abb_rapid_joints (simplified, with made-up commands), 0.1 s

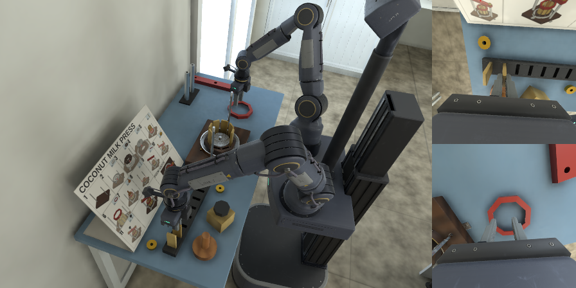R joints 24 17 2 115 -28 44 21, 368 -356 69, 0 0 -100, -39 -92 0, 34. L joints 16 28 -1 93 -23 56 -14, 465 368 91, -1 0 -100, -17 -99 0, 7. Torso joints 476. Base. Camera 303 865 1005, 9 -69 -72, -98 -19 7
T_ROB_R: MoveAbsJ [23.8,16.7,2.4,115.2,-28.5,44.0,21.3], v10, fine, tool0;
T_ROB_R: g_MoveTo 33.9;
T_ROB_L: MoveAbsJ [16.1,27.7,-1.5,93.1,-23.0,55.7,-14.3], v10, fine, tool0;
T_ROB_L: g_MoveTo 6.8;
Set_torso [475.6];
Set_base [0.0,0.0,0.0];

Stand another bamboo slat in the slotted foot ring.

T_ROB_R: g_MoveTo 34.4;
T_ROB_L: MoveAbsJ [15.2,25.7,-1.2,92.3,-22.5,58.7,-14.5], v100, fine, tool0;
T_ROB_L: g_MoveTo 0.0;
Set_base [0.0,-0.2,0.0];
